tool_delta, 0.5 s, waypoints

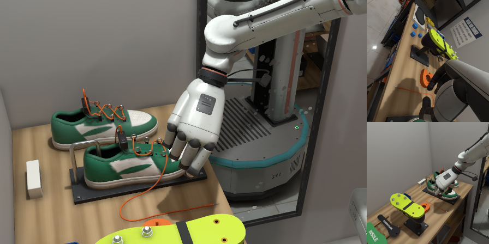R 13 810 866, -28 96 5, -18 0 -98, 8, tips 24 45 155, 25 88 157, 9 61 105, -14 57 94, -30 55 85. Base. Camera 918, 0 62 78, 100 0 0

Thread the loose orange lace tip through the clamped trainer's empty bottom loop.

R564518579500533492500t500500500i500499500m500500500r500500500l500500500 B500500500
